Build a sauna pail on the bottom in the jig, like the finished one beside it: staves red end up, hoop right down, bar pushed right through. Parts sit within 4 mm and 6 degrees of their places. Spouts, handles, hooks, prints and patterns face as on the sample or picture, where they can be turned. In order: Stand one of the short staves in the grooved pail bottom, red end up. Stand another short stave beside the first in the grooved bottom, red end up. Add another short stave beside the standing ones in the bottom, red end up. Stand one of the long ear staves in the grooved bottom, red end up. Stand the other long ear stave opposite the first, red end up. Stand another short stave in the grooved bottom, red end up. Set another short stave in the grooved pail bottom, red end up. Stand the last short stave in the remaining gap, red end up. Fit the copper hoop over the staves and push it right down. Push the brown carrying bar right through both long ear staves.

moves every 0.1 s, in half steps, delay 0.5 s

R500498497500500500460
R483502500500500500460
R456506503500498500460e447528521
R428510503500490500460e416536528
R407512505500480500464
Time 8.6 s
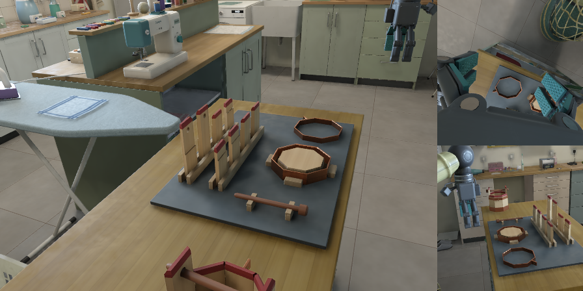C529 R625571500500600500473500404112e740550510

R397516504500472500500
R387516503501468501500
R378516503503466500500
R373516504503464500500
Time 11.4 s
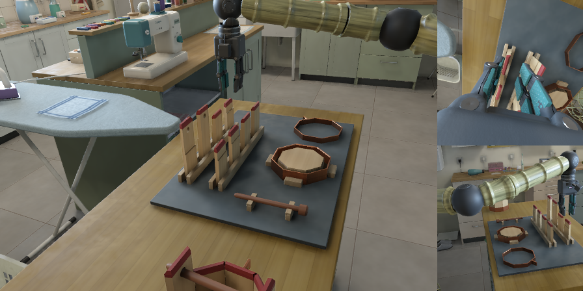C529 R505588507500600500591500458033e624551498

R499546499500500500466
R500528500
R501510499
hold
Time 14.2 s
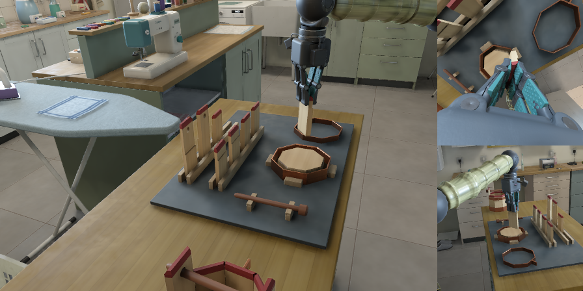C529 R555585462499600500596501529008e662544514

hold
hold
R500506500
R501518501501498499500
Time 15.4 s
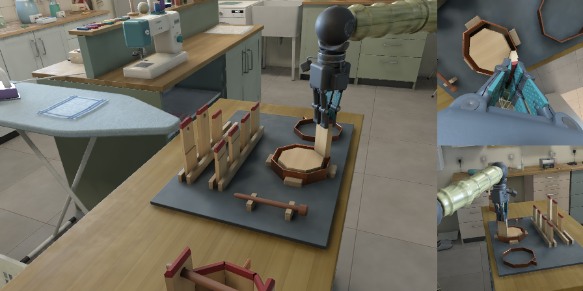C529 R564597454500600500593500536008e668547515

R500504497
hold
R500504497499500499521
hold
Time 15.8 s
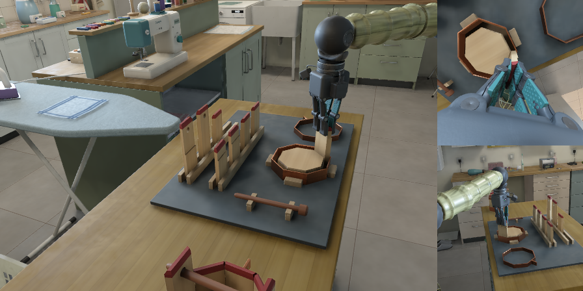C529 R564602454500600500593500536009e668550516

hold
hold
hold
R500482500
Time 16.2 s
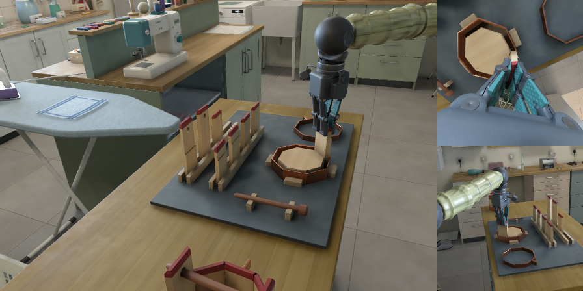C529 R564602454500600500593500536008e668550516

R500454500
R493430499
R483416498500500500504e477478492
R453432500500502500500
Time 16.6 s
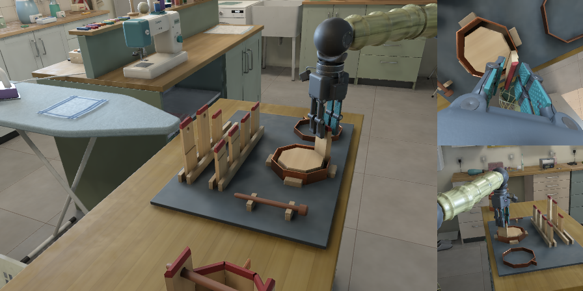C529 R564603454500600499593500536030e668550516

R421464502500506500500
R394496504501520499500
R381516503501538499500e403494466
R374522505501550501500e401500462
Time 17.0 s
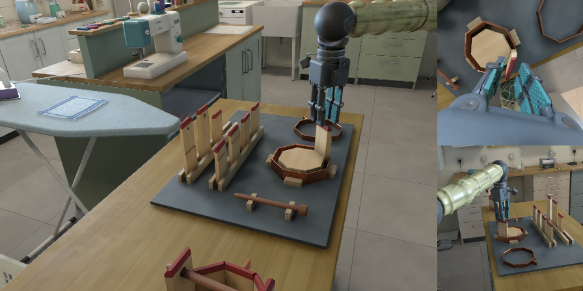C529 R563592455500600499593500536030e667547515

R374524508501558501500e403500457
R374520508501564501500e402500452
R377520505503564503500e404502448
R397516502503554503500
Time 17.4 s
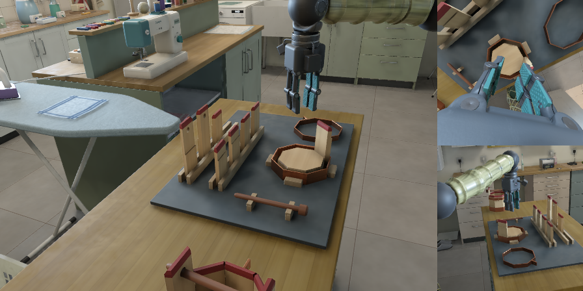C529 R545586455501600499597499526034e654542511

R424518499503538503500
R455514498503522503500
hold
hold
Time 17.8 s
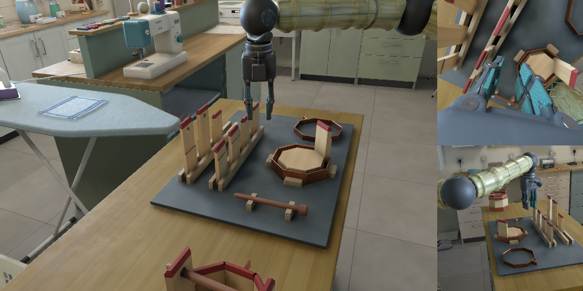C529 R518590457501600499598498482034e633542502

R501500499
hold
hold
hold
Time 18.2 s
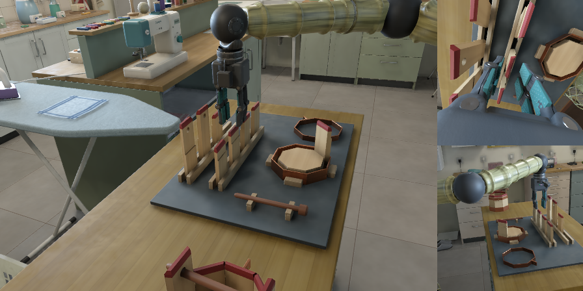C529 R504593457501600500591499459034e619542493

R500500497
hold
hold
hold
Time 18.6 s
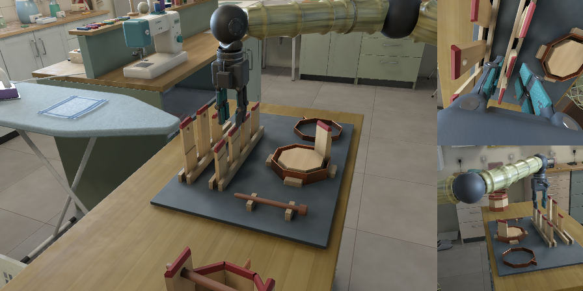C529 R504593457500600500591500459034e619542493

R501520496
R500540492e500524503
R498550493
R500544497499500501466
R501524499
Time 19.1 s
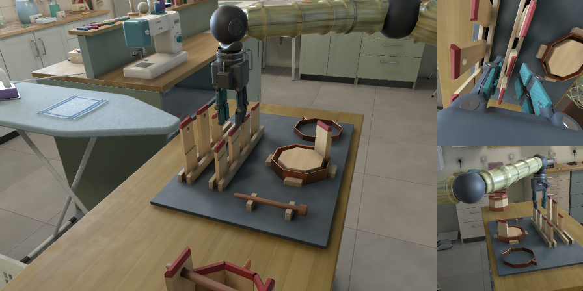C529 R504593457500600501591500459034e619542493

R501506499500500500500
hold
hold
hold
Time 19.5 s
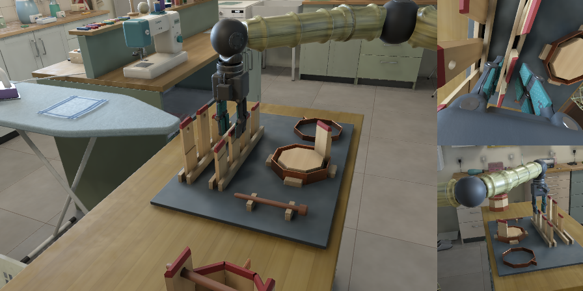C529 R504602456500600500591500459034e618545493

R500494500
R500472500
R501446499e500478497
R510430495e507476501
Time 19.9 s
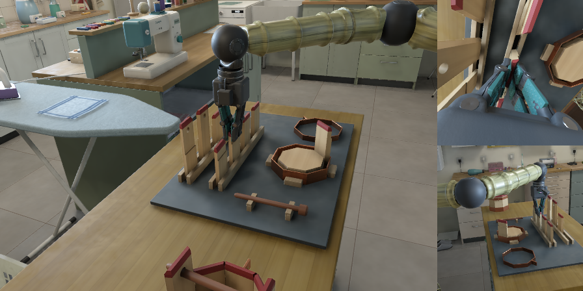C529 R504604456500600500591500459008e619546493

R525432491e517476508
R559450484e540480524
R594472476e566490541
R614488470e579500547
R622502467e579506544
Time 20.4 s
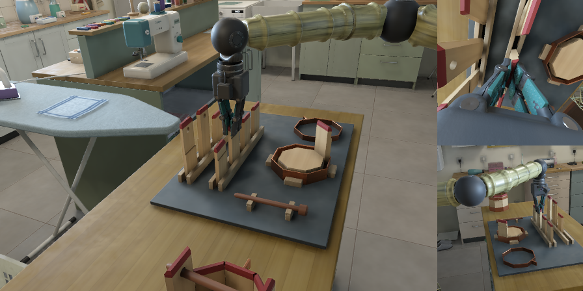C529 R504598456500600500591500459008e619544493

R622514464e583508543
R622518464e582510539
R619516464e576512533
R612514466e570512528
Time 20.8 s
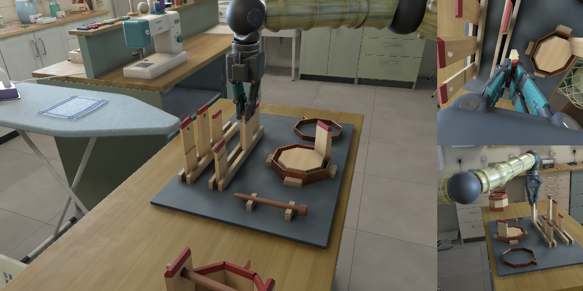C529 R516587453499600501591501459008e628540498

R591510471e557508521
R566508480e540504513
R534504488e519504507
hold
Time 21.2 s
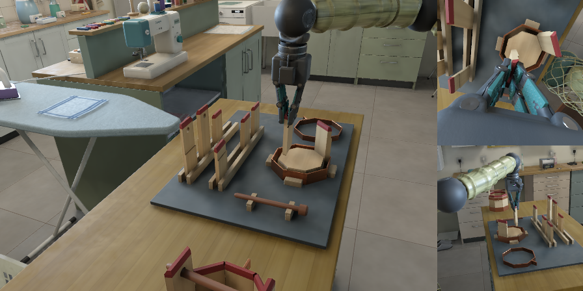C529 R542589446499600501591501459008e645541508

hold
hold
R502510504
R502522510
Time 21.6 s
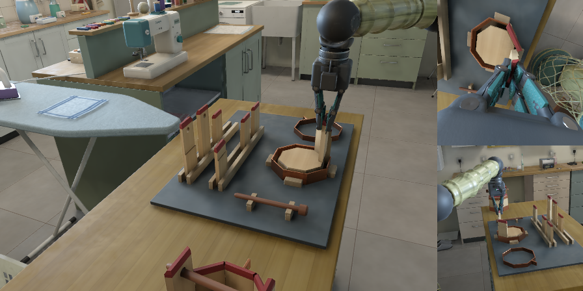C529 R561592440499600500591501459008e658543512

R500528508
R500526503
R500524497
R500522497
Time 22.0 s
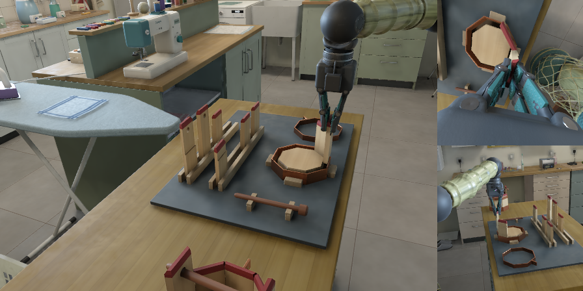C529 R563592440500600500591500459008e658543513

R501522499
R501522499
R501514499499500499500
hold
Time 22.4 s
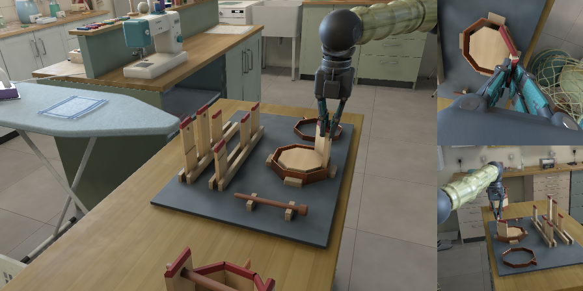C529 R563597441500600500591500459008e660545513

hold
R499506499500500500521
hold
hold
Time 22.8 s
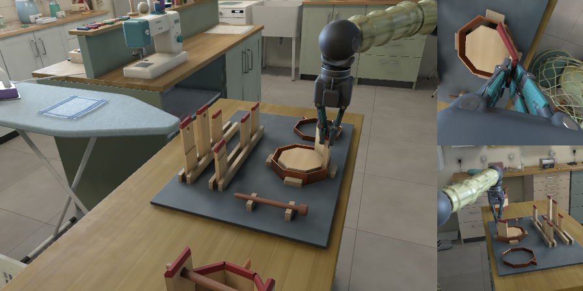C529 R563602441500600500591500459009e660546513

hold
R501484499e500502500
R501460499e503492500
R496438499e497480497
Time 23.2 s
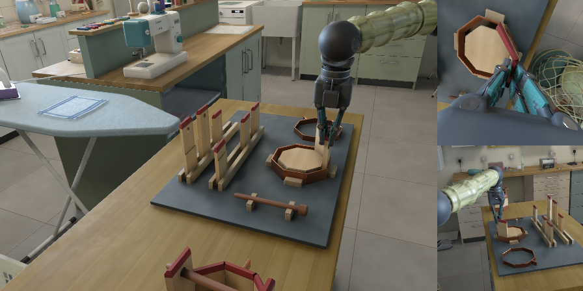C529 R563602441500600500591500459010e660546513

R487422496e487472493
R464430494500498500504e469470487
R432454493e441478478
R405482493e421486470
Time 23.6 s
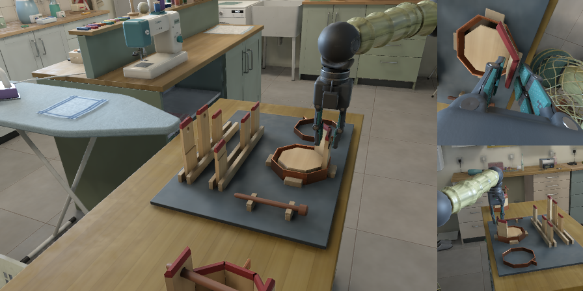C529 R563602441500600500591500459030e660547513

R388500490e407492462
R382510491500498500500e404494456
R381514489e407496453
R379518491e409502450
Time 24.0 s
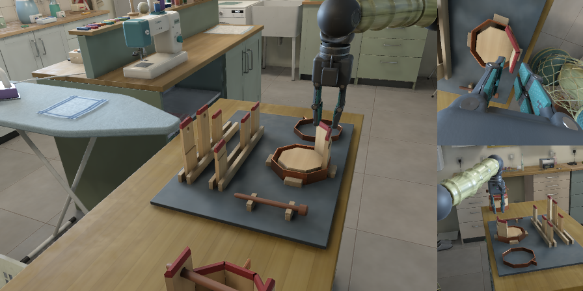C529 R559588441500600500592500460031e657542512

R379518491e411504446
R382520491e413506443
R387520492e416508440
R402520493e431506445
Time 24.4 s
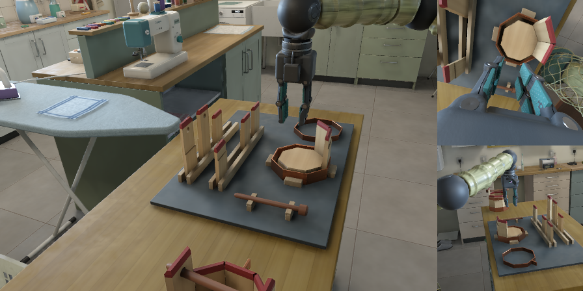C529 R537586439501600499592499461034e638539504

R428518495e449508458
R456512500e470506474
R482506499e490502490
Re500500500
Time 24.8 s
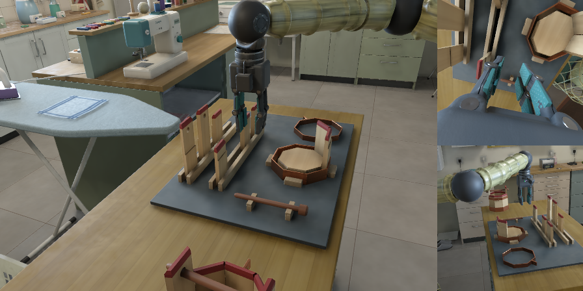C529 R511590437502600499592498461034e618540492

R500500500501500501500
R500500500
hold
R501502499
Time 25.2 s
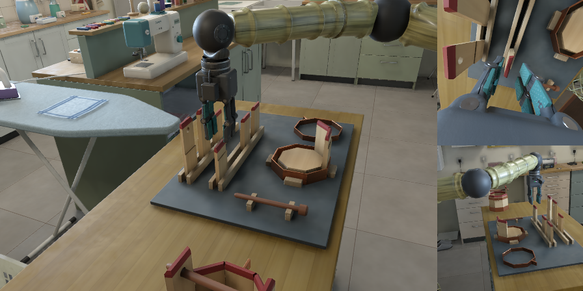C529 R495593436501600499592499461034e606541482

R500520497
R498540496
R498550496e496528502
R500544494500498500466
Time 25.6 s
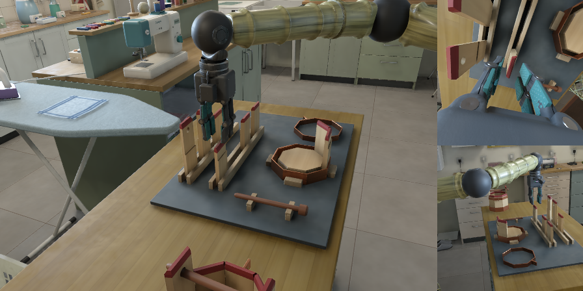C529 R495593436500600500592499461034e606541482

R501526496
hold
hold
R501496499
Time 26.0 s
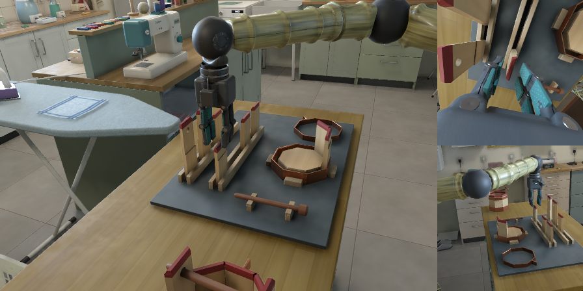C529 R494598436500600500592500461034e606542482

R500474500
R501448499500502500500
R508430497500506500500e507472501
R523432497501512501500e516474509
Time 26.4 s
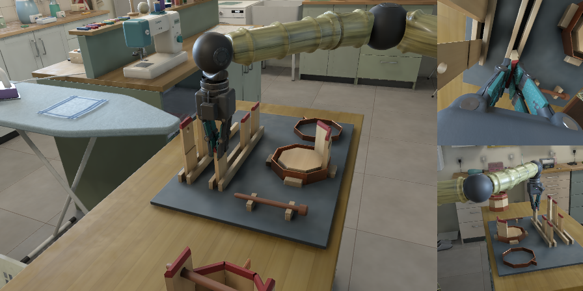C529 R494604435500600500592499462008e606546483

R555448497500520500500e542478531
R590466497500528500500e559482548
R613484497499534499500e577490559
R621496494499536499500e582496558
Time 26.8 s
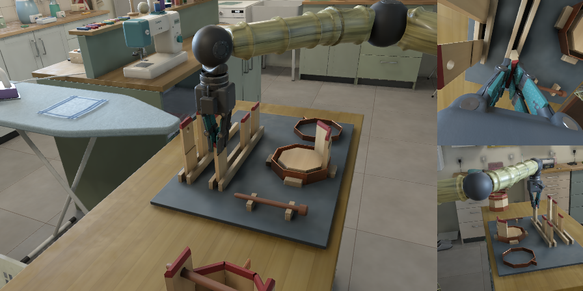C529 R495599436501600499592499461008e606543482

R624508491498538496500e581504554
R624512491498542496500e584504551
R620516492500548497500e581506546
R613520491500554497500e578506540
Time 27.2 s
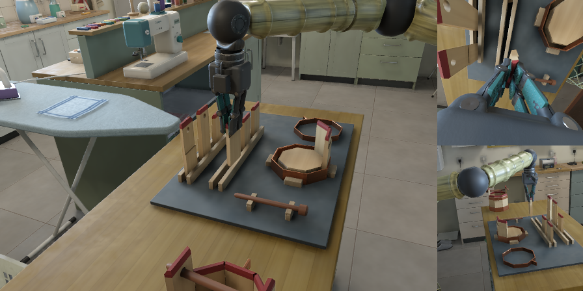C529 R506588435499600500586501448008e614538489

R589520493497548497500e560510529
R562516495497538497500
R532510498500522497500
hold
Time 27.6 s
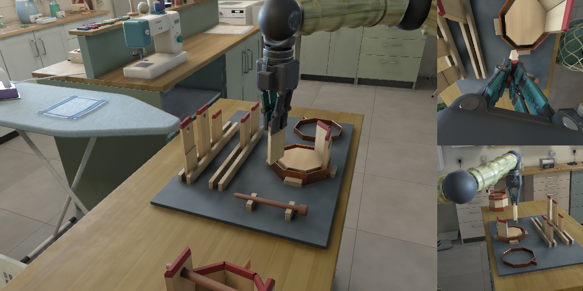C529 R532588433499600500567501426008e632538501

hold
hold
hold
hold
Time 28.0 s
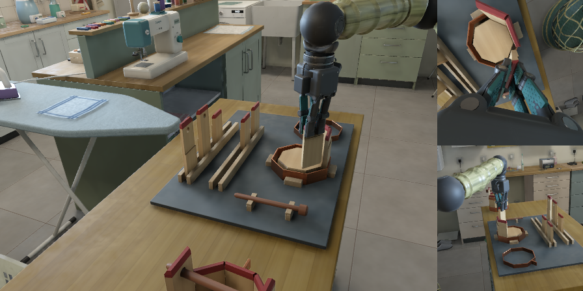C529 R551592432500600499539500408008e646539508

R504508504
R510518510501500501500
R509524508
R503524503
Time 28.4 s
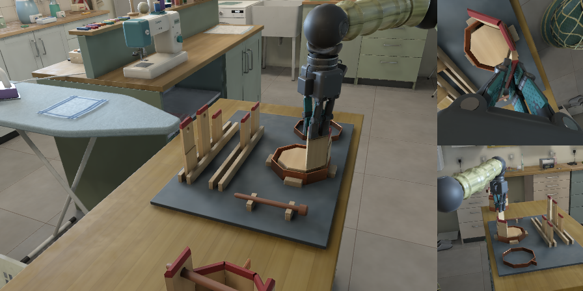C529 R552592432501600500536500407008e646539508

R500526497
R500524497
R501524499e499514501
R500522500e500516503
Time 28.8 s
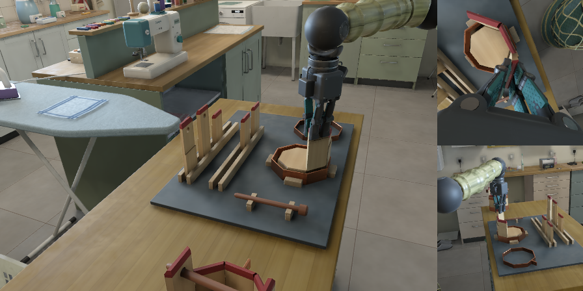C529 R553594433500600500536500407008e648540508

R500514500
hold
hold
R500504500500500500521
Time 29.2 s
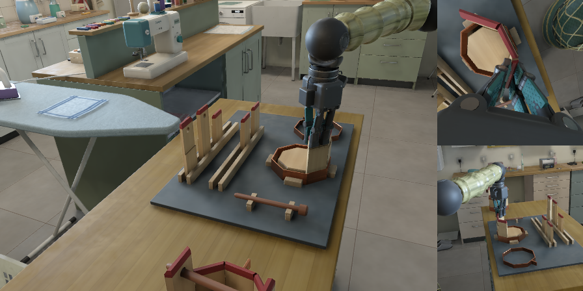C529 R554600434500600501536501407008e648542509

hold
hold
R500498497
R500484497
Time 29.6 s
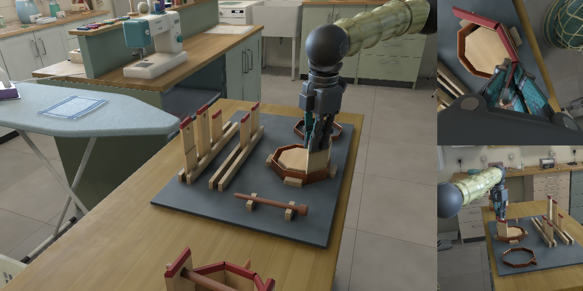C529 R554602434500600501536501407008e648544509

R500460497
R496432499
R489408500e494466492
R466406504500494500500e478468485
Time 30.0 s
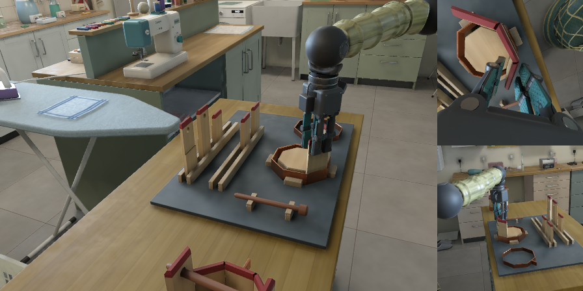C529 R554603434500600500536501407030e648544509

R437424509501484499500e454474476
R410450514501474499504e437480468
R392476516500466500500e428488462
R384488517500462500500e424494458
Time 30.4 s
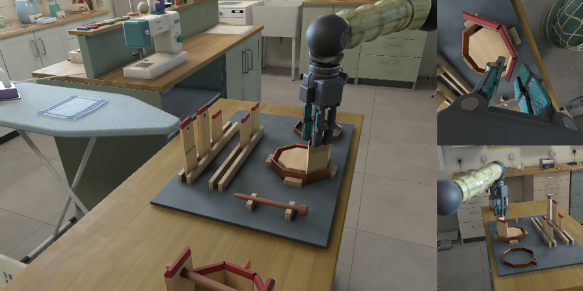C529 R554595434500600500536501407030e648540509

R383496519501460501500e419500454
R380500519501462501500e418504450
R379502520501464501500e419504446
R380502522501464501500e419504440
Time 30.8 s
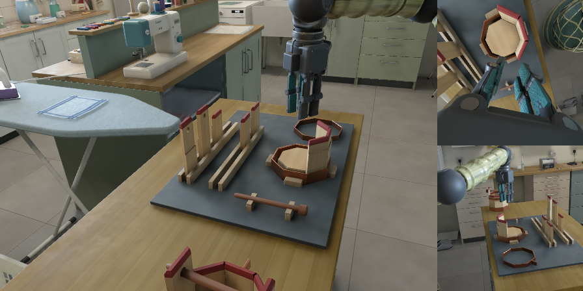C529 R541579436500600501545500411030e640534504

R382504520500464503500e420504436
R383510516500468503500e419506429
R386512513503470503500e419508420
R403516510503476503500e431512427
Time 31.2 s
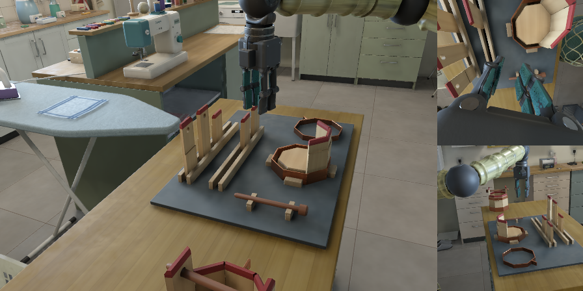C529 R516577440501600500569499427034e623534494

R428516506503484503500e446510441
R456512505503490503500e469506463
R482506502
hold
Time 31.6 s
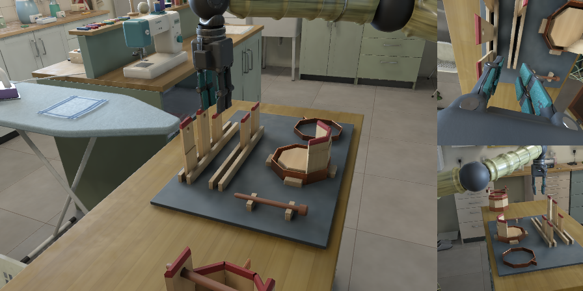C529 R491578444501600499585498447034e605535480

hold
hold
R500522497
R498542496
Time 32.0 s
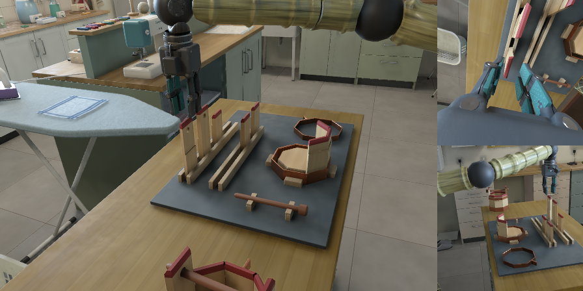C529 R475580446501600500591499459034e593537466

R500552497
R500546497500500500466e503526508
R501526496
hold
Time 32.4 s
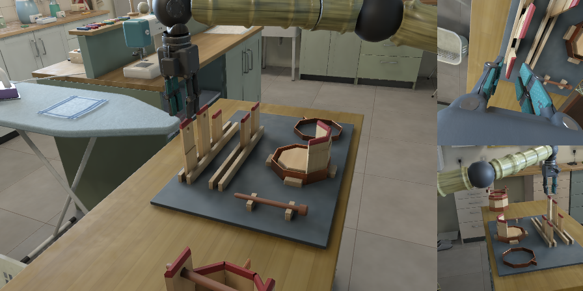C529 R474581446500600500591500459034e593537466

R501498499
hold
hold
R500496500
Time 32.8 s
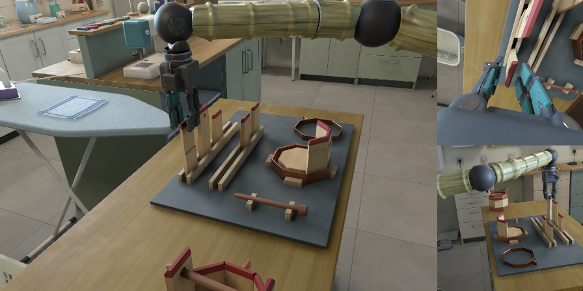C529 R474590446500600501591500459033e593541467

R500474500
R501450499500502500500
R507436496500512500500
R517438494500524500500e513476507
R551450490500544500500e534480537
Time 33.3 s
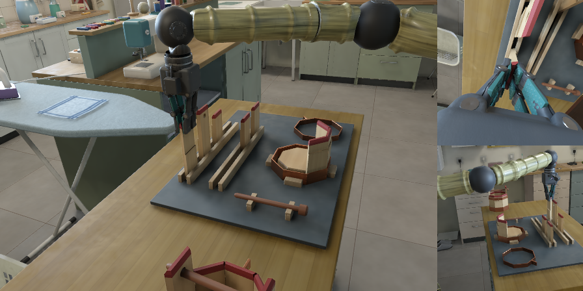C529 R474591445500600501591500459009e593542468

R583464488500560500500e564478566
R606474484499568499500e577480576
R615484480499572499500e579490574
R617496475499572499500
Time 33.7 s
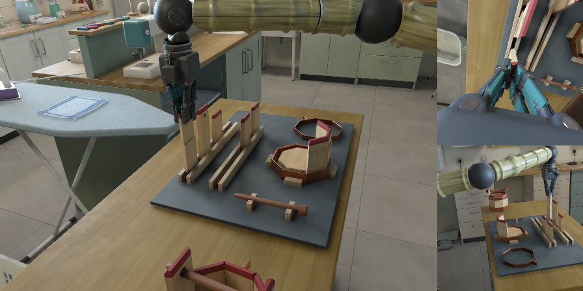C529 R475583445500600500590500456009e593537467

R618504477497570497500
R618508480497572497500e578496557
R615512480499574499500e576504553
R613516480499574499500e573504547
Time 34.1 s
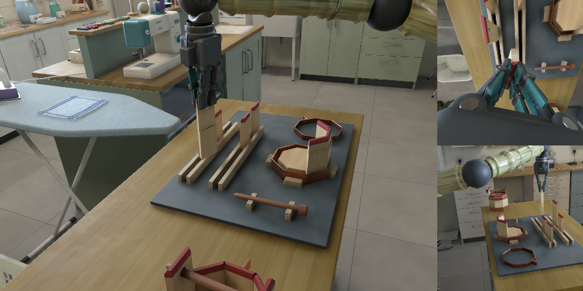C529 R490575443499600501565501424009e605532479

R607520483497572497500e569502541
R583518488497558497500e556502531
R558514494500540497500e539502520
R528508496500522497500
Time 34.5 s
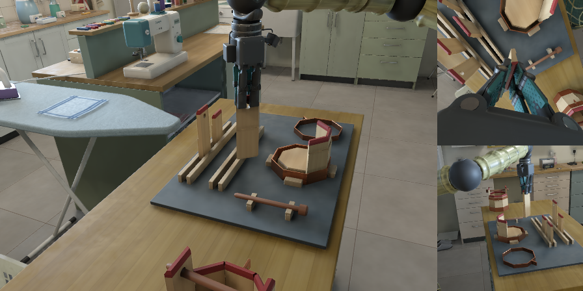C529 R515575438499600501518501402009e622530493

hold
R501500499
R501500499
R501500499
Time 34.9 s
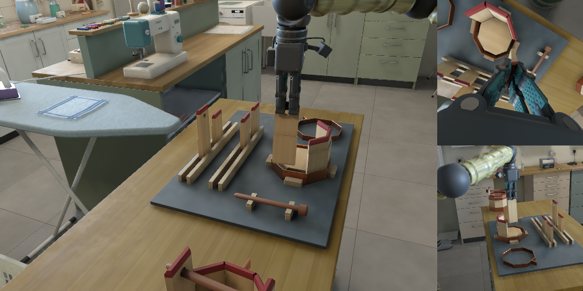C529 R537579435499600500468500405009e637531502

R506510497
R511520497
R510524498
R506524500
